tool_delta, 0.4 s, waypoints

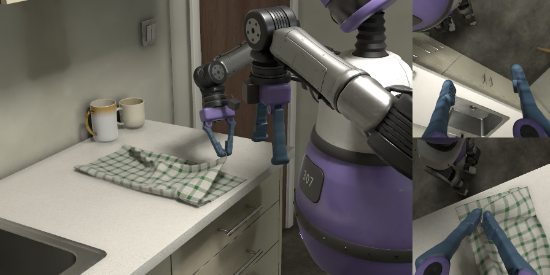R 32 670 1684, 16 90 -41, -93 0 -36, 1. L 101 435 1116, 0 100 0, 23 0 -97, 100. Camera 763, -1 35 94, 100 2 0

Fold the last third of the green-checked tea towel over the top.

R480464540499504508499 L500500500
